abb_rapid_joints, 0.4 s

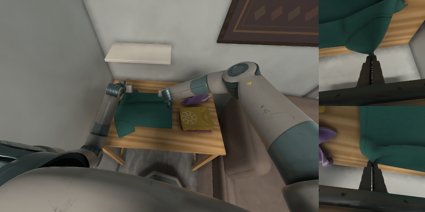R joints 82 -5 -130 74 -145 51 -69, 734 109 74, 68 12 -73, -18 98 0, 4. L joints 10 17 1 108 7 -68 14, 686 388 128, 76 13 -63, -17 98 0, 3. Torso joints 828. Base. Head 14 54. Camera 127 20 763, 56 14 -81, 25 -97 0
T_ROB_R: MoveAbsJ [81.6,-5.3,-130.2,74.3,-145.4,50.7,-69.4], vmax, fine, tool0;
T_ROB_R: g_MoveTo 3.6;
T_ROB_L: MoveAbsJ [9.9,17.2,1.3,108.1,6.6,-67.8,13.9], vmax, fine, tool0;
T_ROB_L: g_MoveTo 3.1;
Set_torso [828.1];
Set_base [0.0,0.0,0.0];
Set_head [14.3,54.3];

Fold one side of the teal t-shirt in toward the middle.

T_ROB_R: MoveAbsJ [78.5,-7.1,-126.5,61.5,-134.4,44.8,-85.1], vmax, fine, tool0;
T_ROB_R: g_MoveTo 3.2;
T_ROB_L: MoveAbsJ [19.5,16.6,-0.8,90.6,7.5,-61.2,11.8], vmax, fine, tool0;
T_ROB_L: g_MoveTo 1.7;
Set_base [0.1,0.1,0.0];
Set_head [14.4,54.3];
